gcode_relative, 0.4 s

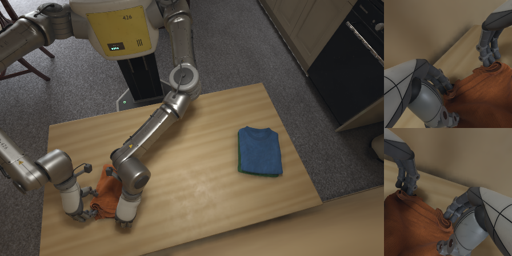R 751 -229 49, -4 21 -98, 96 -26 -9, 46, tips 13 19 134, 24 82 135, 6 82 135, -11 82 131. L 795 -109 48, -17 -13 -98, -90 43 10, 46, tips 14 -20 134, 25 -82 136, 6 -82 135, -11 -82 131. Base. Camera 926 111 871, -44 11 -89, 23 97 0

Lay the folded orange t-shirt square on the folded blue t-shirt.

T1 G91 G1 X6.6 Y-1.9 Z1.3 A-0.5 B-1.9 C-0.4 S46.0
T2 G91 G1 X7.0 Y-2.6 Z0.4 A-0.8 B-1.6 C0.4 S45.7
